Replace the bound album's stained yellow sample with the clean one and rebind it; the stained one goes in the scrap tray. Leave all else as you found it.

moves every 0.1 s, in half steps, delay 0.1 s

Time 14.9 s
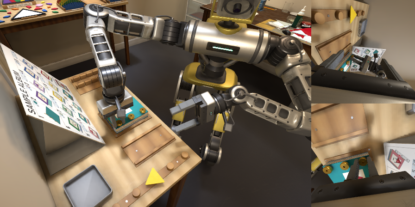C545 R470636359500600500420500440024e447564426 L518612343409529471476405481110e636610338

R500500500500404500500
R500500500500382500500
R500500500500378500500
R500500500500378500500e500502500
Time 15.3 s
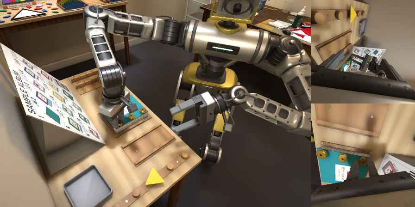C545 R470635359500600500476500403024e447566426 L518612343409529471476405481110e636610338

R500500500500378500500
R501500502500378500500
R501500502500378500500
R500500500500378500500e500500500
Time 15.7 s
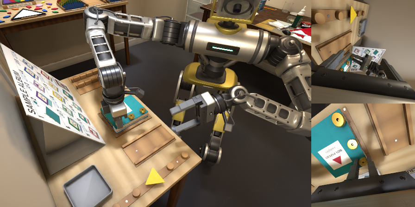C545 R470635359500600500561500420024e446567426 L518612343409529471476405481110e636610338

R500500500500378500500
R500500500500378500500
R498500501500378500500
R498500501500378500500e500500500
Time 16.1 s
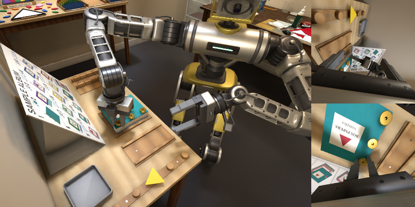C545 R470635359500600500600500498024e446568426 L518612343409529471476405481110e636610338

R498500501500378500500
R498500501500378500500
R498500501502378499500
R498500501502378499500e500500500
